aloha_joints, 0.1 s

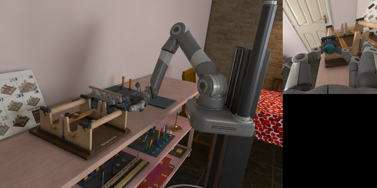R joints 61 47 29 134 52 77 -88, 484 60 112, 43 90 -9, 86 -44 -26, 30, tips 0 -28 175, 30 106 171, 0 26 178, -30 96 176. Torso joints 720. Base. Camera 375 1137 543, 4 -95 -30, -99 -6 9
[1.059, 0.827, 0.514, 2.334, 0.903, 1.337, -1.531, 0.20, 0.000, -0.028, 0.175, 0.030, 0.106, 0.171, 0.000, 0.026, 0.178, -0.030, 0.096, 0.176, 0.720, 0.000, 0.000, 0.000]

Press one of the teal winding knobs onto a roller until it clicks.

[1.061, 0.827, 0.514, 2.336, 0.902, 1.338, -1.532, 0.25, 0.000, -0.035, 0.175, 0.030, 0.108, 0.170, 0.000, 0.031, 0.178, -0.030, 0.100, 0.174, 0.720, 0.000, 0.000, 0.000]
